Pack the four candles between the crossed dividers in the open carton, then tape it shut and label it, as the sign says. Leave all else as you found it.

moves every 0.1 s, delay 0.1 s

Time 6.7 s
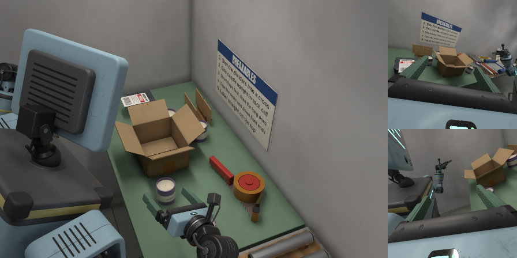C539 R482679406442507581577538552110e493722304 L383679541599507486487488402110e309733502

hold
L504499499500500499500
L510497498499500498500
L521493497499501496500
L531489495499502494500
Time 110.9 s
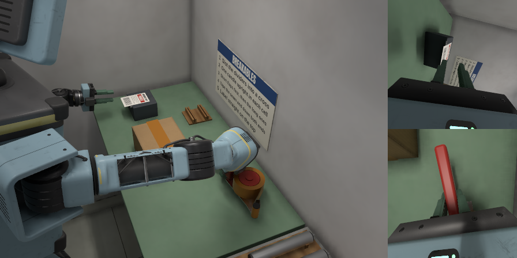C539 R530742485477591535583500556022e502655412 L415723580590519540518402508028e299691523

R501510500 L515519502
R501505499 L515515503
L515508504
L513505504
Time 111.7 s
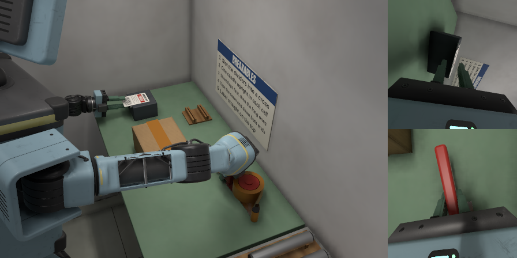C539 R530747485477591534583500556022e500660414 L426732582590519539517402508028e312701522

L500500500
hold
R500500501500500501528 L500500500500500500472
hold
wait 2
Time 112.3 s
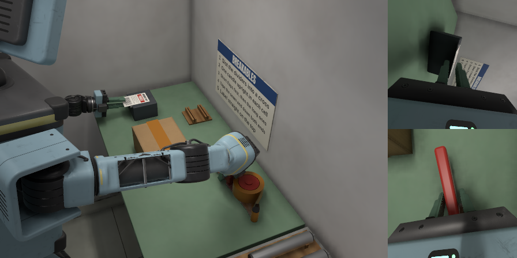C539 R530746486477591534583501556041e499661415 L426732582590519539518402508009e313701522

R501500499 L499502500
R501498499 L496503499
R502492498 L492500497
R504483495 L487492494
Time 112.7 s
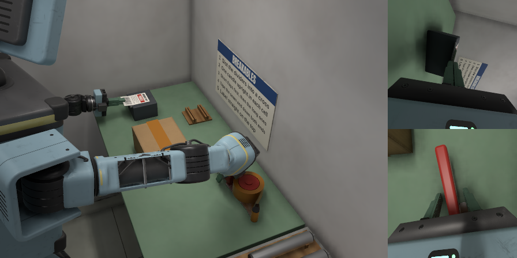C539 R531746485476591534583501556050e499660414 L426730582590518539516402507000e312701521

R505476491 L481482492
R506470487502501500500 L484471492
R507468484502501501500 L489469491
R508469483502501502500 L498468488
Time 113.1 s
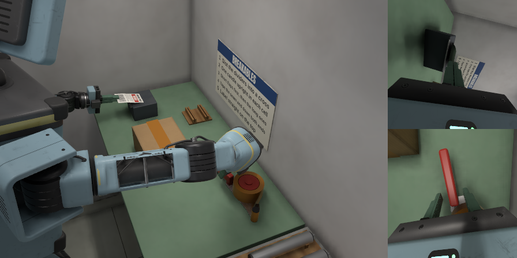C539 R533735481477591536584500555050e505649405 L419722579590519540517402508000e301690526

R506472485502501503500 L506469482500501501500
R504480488503501503500 L516475473499501501500
R502486491502501502500 L523482465499500502500
R501493495501501501500 L531488456499500503500
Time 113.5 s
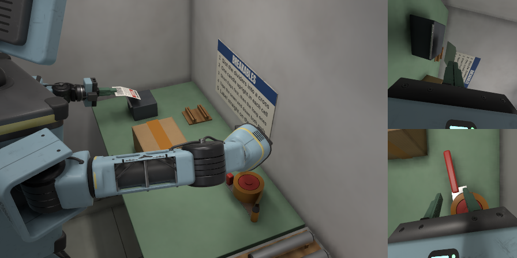C539 R535725475475589539584500554050e507645398 L422710572590520539518402508000e300680533

L535490452499500503500
L537492449499500503500e535513508
L537491448499500502500e540517505
L537490449499500502500e545520500
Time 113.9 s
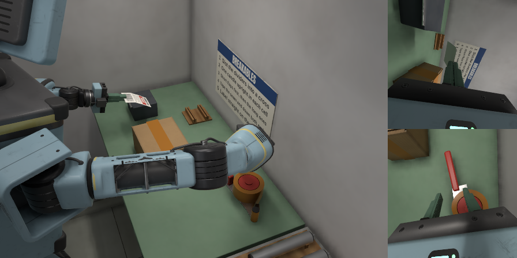C539 R535724474474588540585501553050e508644395 L436706552589524539522403510000e311682537

L537491449498500503500
L537491450498500503500
L536492452499500503500
L532492457
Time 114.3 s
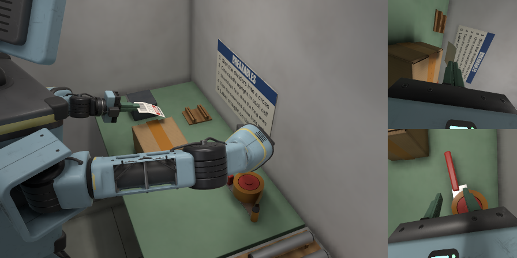C539 R535724474474588540585501553050e508644396 L452702529588528539526404512000e332691536

L526494463499500502500
L518496474
L512497484
L506499492
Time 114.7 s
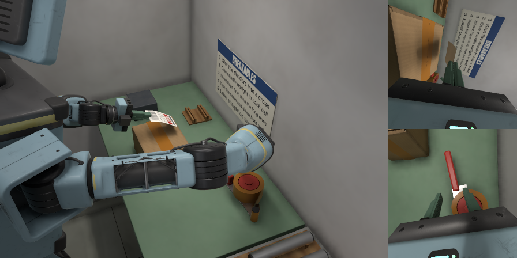C539 R535724474474588540585501553050e508644396 L464699513587531539529405513000e350697530

hold
hold
hold
hold
L500503500e500498502
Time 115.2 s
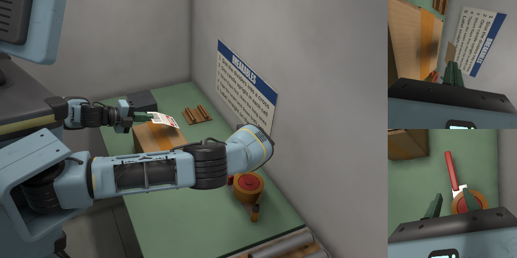C539 R535724474474588540585501553050e508644396 L465699511587531539529405513000e352698528

L500507500
L501512500500499500500
L501517500
L500518499
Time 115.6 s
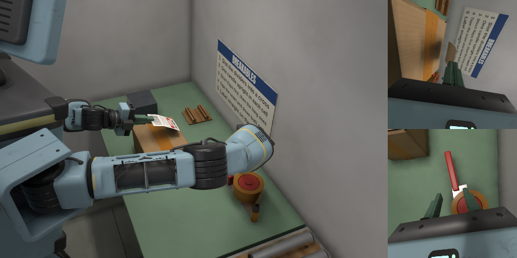C539 R535724474474588540585501553050e508644396 L465704511587531539529405513000e351699527

L498518499
L497516499500499500500
L496514498
L497513498
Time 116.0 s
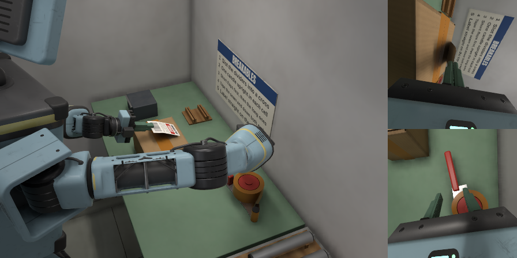C539 R535724474474588540585501553050e508644396 L464710511586531540528405513000e349701526

L496514499
L496512499
L497511498
L498508499
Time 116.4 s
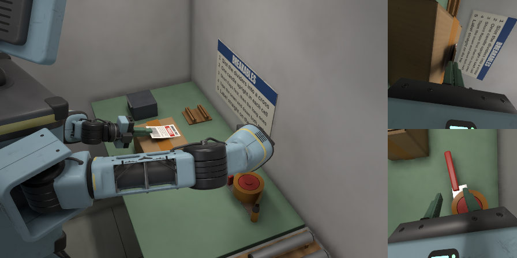C539 R535724474474588540585501553050e508644396 L463715510586531540528405513000e347703524

L499505499
L499503500
hold
hold
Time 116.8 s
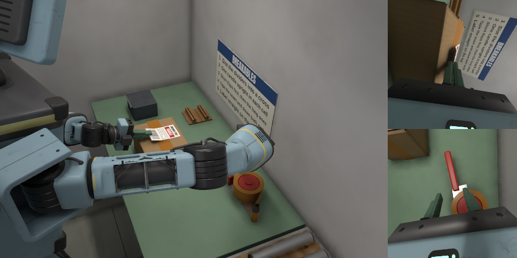C539 R535724474474588540585501553050e508644396 L462717510586531540528405513000e346704523

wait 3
L499500500
hold
hold
L498500501500500500514
hold
L499499500
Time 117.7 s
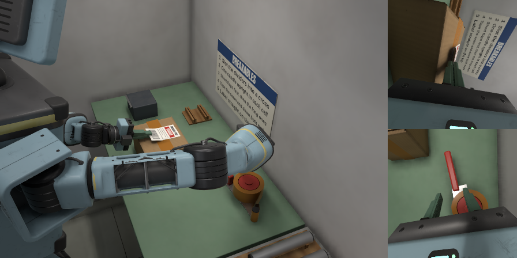C539 R535724474474588540585501553050e508644396 L462717510586531540528405513007e346704523

hold
hold
hold
L497501499
L493501498
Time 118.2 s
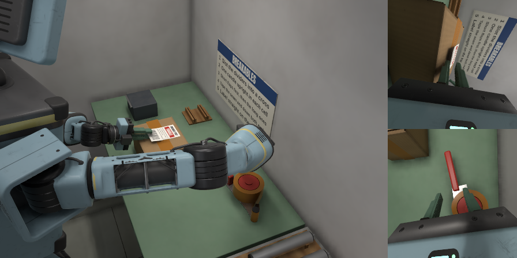C539 R535724474474588540585501553050e508644396 L462717510586531540528405513013e346704523

L488498496
L485493494
L486486493501501502500e494494508
L489483494502504504500
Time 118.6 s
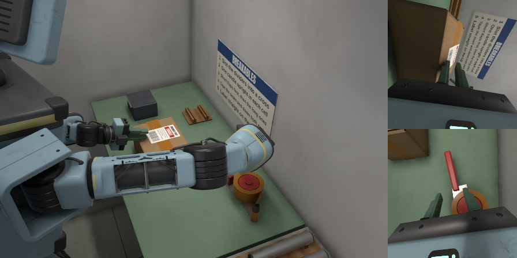C539 R535724474474588540585501553050e508644396 L457715508586531540529405513014e342703524

L496484497505507507500
L504487500507510510500
L511492503509514513500
L516498504511518517500
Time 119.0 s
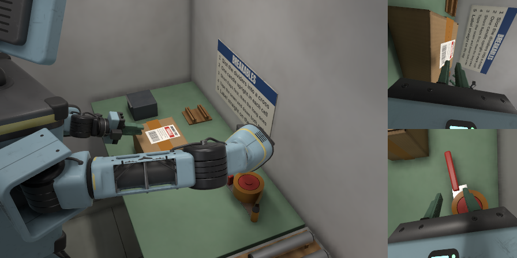C539 R535724474474588540585501553050e508644395 L456709507586537534538408503014e344698530

L519502506513520519500
L519503506513520519500
L518503506513520520500
L517503506513520520500
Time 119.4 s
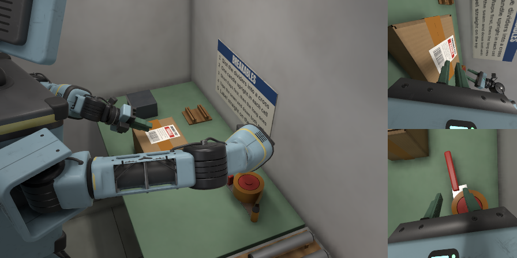C539 R535724474474588540585501553050e508644396 L464709509582555519558423474014e353682540

L517503506513520519500
L517503507513520519500
L516503507513520520500
L516502507513520520500
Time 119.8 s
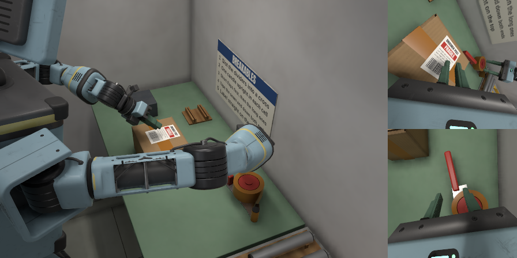C539 R535724474474588540585501553050e508644396 L471710513567573510564449442014e366666543

L515502508512520519500
L515502508512519519500
L514502508512518517500
L512501506510516515500
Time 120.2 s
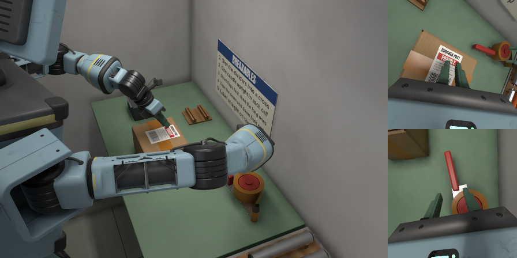C539 R535724474474588540585501553050e508644396 L479711517544589509552483416014e384652537

L508501505508512512500
L506500504506508508500
L503500503503504504500
L501499501501502501500
